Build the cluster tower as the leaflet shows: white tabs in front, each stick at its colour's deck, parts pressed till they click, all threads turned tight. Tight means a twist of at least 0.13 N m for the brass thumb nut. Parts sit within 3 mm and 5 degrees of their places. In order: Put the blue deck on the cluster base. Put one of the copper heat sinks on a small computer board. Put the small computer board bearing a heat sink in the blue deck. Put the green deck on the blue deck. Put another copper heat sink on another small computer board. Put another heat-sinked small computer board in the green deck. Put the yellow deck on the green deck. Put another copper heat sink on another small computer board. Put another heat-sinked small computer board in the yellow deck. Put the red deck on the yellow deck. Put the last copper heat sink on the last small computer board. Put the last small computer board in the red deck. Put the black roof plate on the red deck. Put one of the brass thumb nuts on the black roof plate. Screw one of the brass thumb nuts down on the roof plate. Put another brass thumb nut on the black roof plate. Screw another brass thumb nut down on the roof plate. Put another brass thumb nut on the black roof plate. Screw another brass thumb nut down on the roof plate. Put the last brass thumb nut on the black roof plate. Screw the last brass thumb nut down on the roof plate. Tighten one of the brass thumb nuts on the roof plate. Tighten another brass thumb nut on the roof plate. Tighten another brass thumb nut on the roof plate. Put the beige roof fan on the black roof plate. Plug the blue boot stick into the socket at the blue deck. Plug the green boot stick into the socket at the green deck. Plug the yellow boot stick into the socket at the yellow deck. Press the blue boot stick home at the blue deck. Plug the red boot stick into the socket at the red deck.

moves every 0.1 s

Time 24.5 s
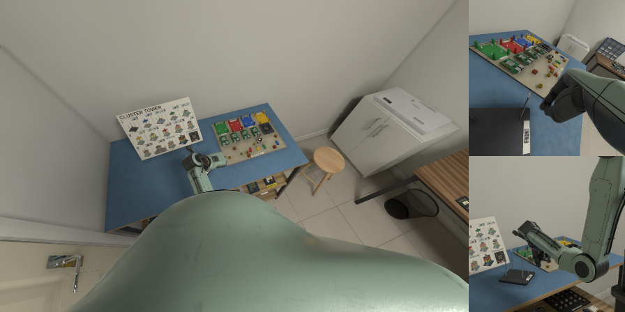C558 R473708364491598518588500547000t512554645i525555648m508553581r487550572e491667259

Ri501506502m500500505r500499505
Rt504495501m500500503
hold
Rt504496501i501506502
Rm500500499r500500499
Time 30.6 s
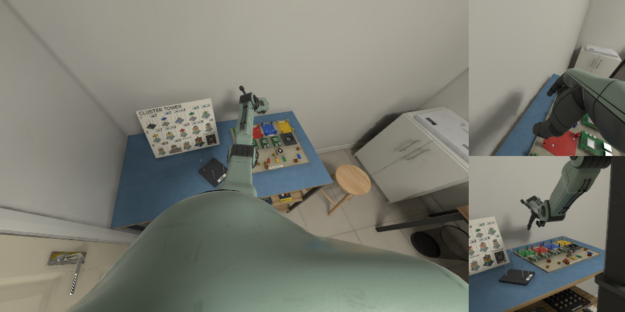C558 R534680450484588544594500535052t519508649i519604650m508553589r487548580e507626325

R500520500e500521500
R500519499e500521500
R500519500e500520500
R500519500e500520500
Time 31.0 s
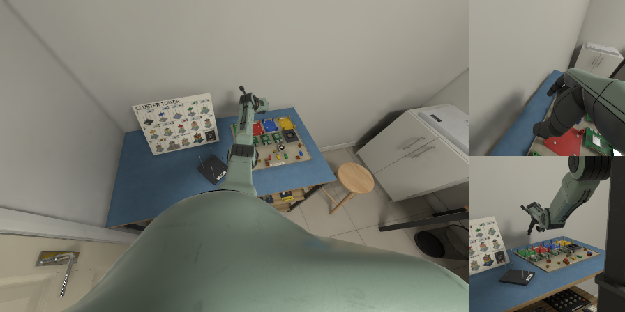C558 R534680450484588544594500535052t519508649i519604650m508553589r487548580e507626326

R500519500e500520500
R500520500e500520500
R500520500e500520500
R500519500e500520500
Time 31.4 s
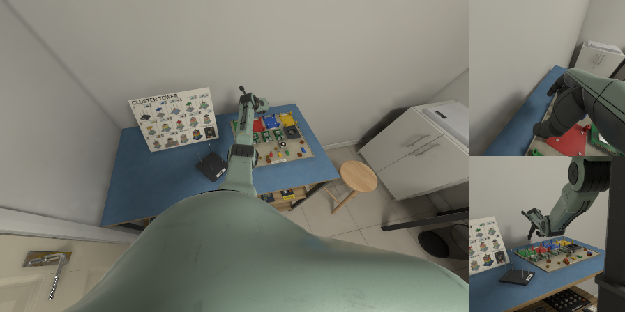C558 R534680450484588544594500535052t519508649i519604650m508553589r487548580e507627325

R500517500e500520500
R500514500e500520500
R500508500e500514500
hold
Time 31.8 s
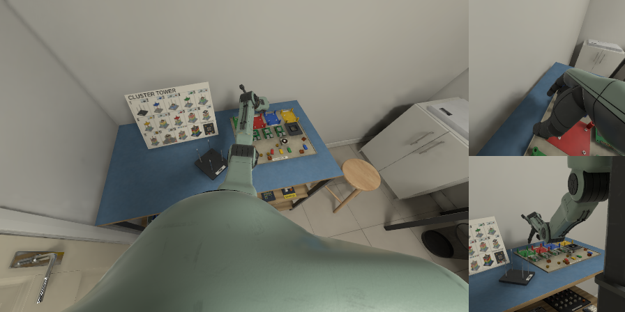C558 R534678450484588545594500535052t519508649i519604650m508553589r487548580e507628325

hold
hold
hold
R501500500
R510495497500502500500
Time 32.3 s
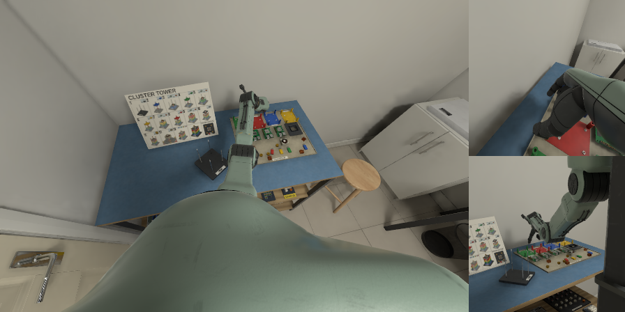C558 R535678450484588544594500535052t519508649i519604650m508553589r487548580e507628325

R521490494500503500500
R533491492500504500500
R542495490500506500500
R544500490500506500500
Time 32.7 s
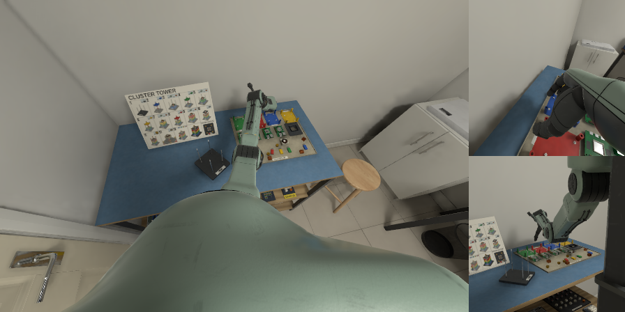C558 R548675447487588545596500528052t519508649i519604650m508553589r487548580e512628324

R542504490500506500500
R534508492500505500500
R524509494500503500500
R512506497500502499500
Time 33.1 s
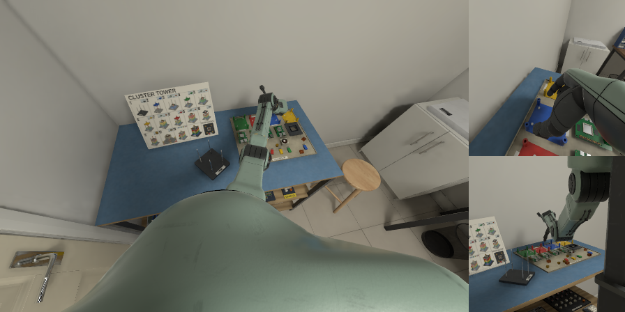C558 R562677444489588546598500522052t519508649i519604650m508553589r487548580e518627324

hold
hold
hold
hold
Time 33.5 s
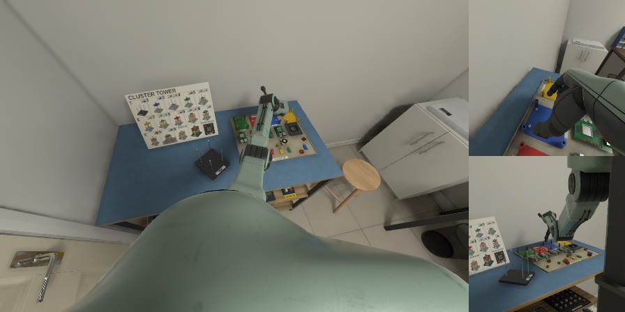C558 R564678443491588546598500521052t519508649i519604650m508553589r487548580e518627324

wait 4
R501499499
hold
hold
hold
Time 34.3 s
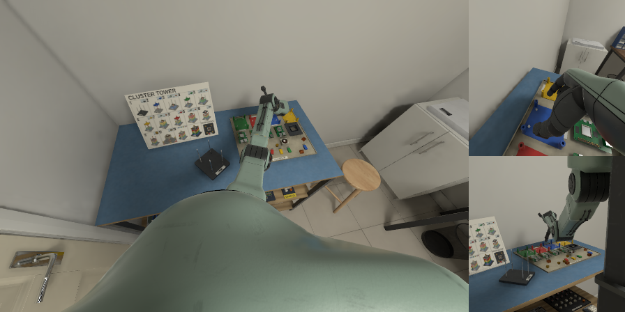C558 R564678443491588546598500521052t519508649i519604650m508553589r487548580e518627324

R495499495500500501500
R491499490
R493500492
hold
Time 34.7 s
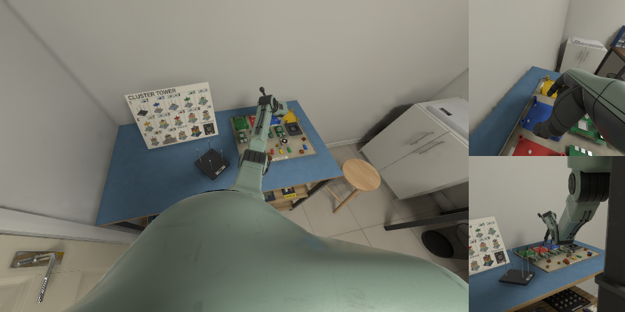C558 R562677441490588546598500521052t519508649i519604650m508553589r487548580e517631321

hold
hold
R500500500
hold
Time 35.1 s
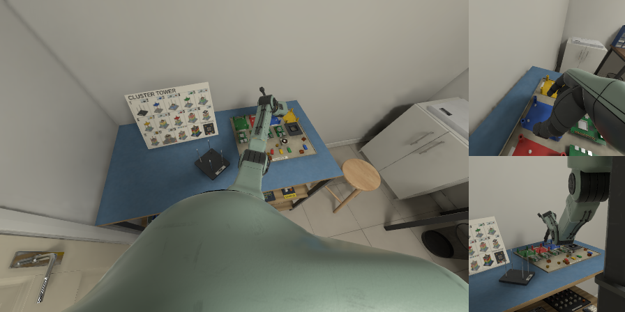C558 R562678440490588546598500521052t519508649i519604650m508553589r487548580e517631321

hold
hold
R499510500499500500500
R499519500
R499519500
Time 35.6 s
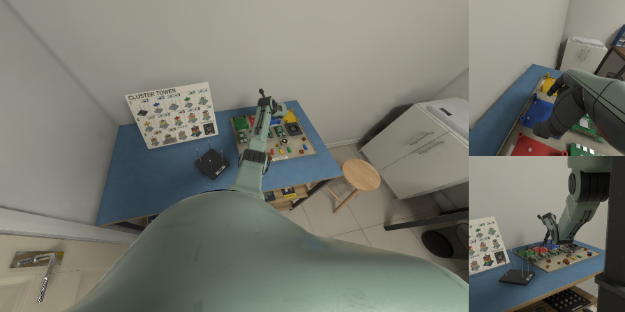C558 R562682440490589545598501521052t519508649i519604650m508553589r487548580e517630321

R500515500500500499500
R500513500
R499512500
R499507500
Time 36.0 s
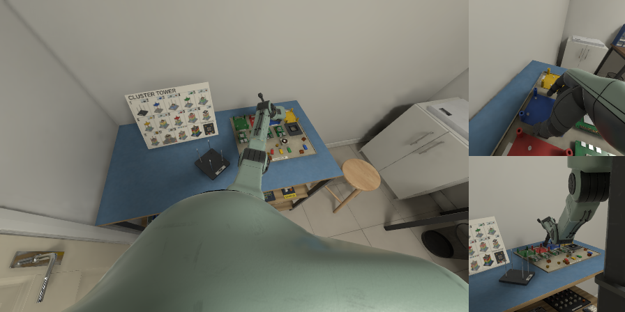C558 R562687441491589545598499521052t519508649i519604650m508553589r486548580e517630322

Rr500501500
hold
Rt500503500i500499500
Rt500506500i500495500
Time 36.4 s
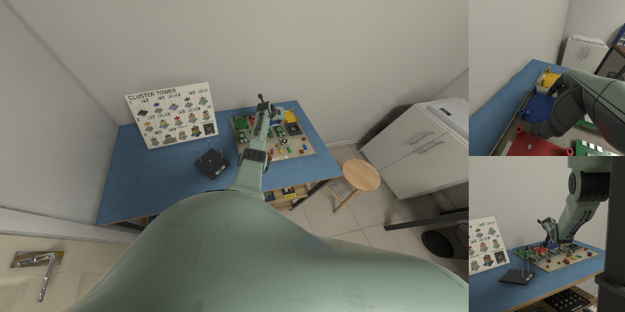C558 R561688441490589545598500521052t519508649i519604650m508553589r486549580e517630322

R500502500
Rt500506500i500495500
Rt500505500i500495500
Rt500505500i500501500
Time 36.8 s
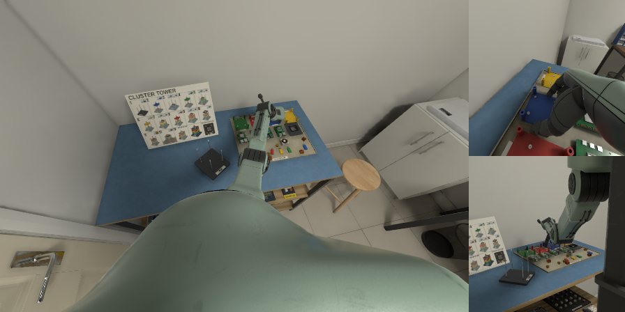C558 R562688441490589546598500521045t520512649i520599650m508553589r486549580e517630322

Rt499505500i500501500
Rt499505500i500502500
Rt499505500
Rt499505500
hold
Rt499504500
Rt499504500
Rt499504500
